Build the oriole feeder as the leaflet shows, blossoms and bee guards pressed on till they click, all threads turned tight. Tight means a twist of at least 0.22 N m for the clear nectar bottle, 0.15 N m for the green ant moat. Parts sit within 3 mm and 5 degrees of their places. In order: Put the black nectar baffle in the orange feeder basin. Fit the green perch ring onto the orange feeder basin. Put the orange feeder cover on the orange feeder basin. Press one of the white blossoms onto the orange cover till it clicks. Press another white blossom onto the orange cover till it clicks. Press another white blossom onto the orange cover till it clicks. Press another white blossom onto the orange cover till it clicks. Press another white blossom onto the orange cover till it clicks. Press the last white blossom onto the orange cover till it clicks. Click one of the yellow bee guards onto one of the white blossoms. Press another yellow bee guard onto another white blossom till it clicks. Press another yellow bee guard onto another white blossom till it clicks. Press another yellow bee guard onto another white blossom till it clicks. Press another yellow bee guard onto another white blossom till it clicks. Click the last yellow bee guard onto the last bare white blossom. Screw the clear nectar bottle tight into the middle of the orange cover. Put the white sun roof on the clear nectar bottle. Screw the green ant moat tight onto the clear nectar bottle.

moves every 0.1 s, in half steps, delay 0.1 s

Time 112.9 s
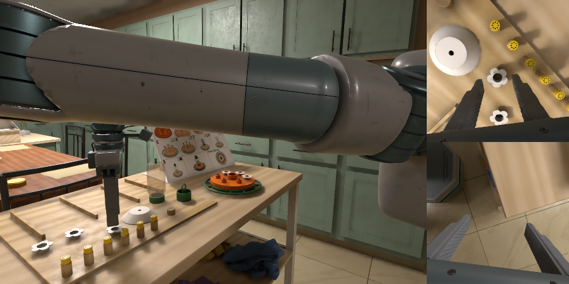C509 R606543521479597490455500589097e698491497 L438576396500600499528500404051e451495313

L504530498
L504540498
L504536498
L503526500503498500500
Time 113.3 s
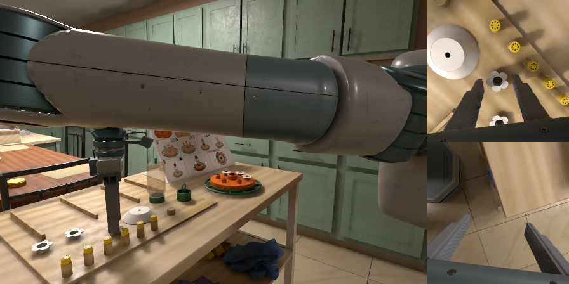C509 R606543521479597490455500589097e698491497 L439581396500600499528499404051e451497313

hold
hold
L501500499500500500500
hold
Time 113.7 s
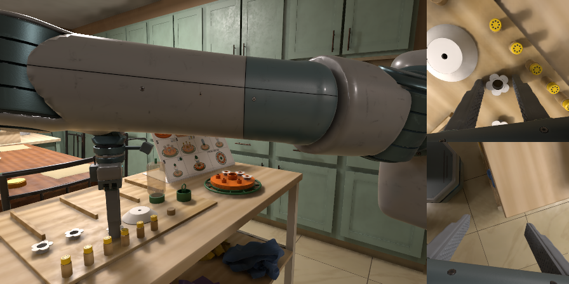C509 R606543521479597490455500589097e698491497 L439583396500600500529500404051e451498313

L501498499500500500476
hold
hold
hold
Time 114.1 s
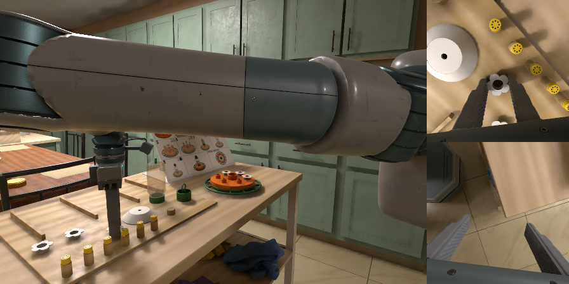C509 R606543521479597490455500589097e698491497 L439583396500600500529500404036e451498313

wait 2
L501492499
L503486500
L504474501
L509462505500498500500
L520452516500496500500
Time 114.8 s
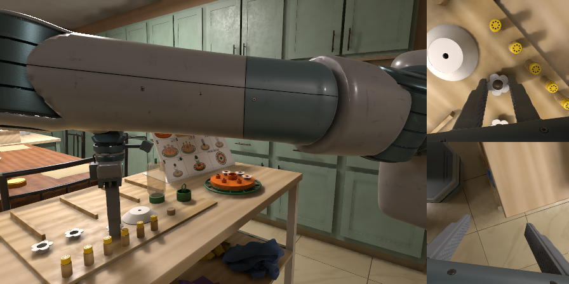C509 R606543521479597490455500589097e698491497 L439582396500600500529500404036e451498313

L536448528500492500500
L556448549500486500500e496464548
L573452565500480500500
L591460579499474499500
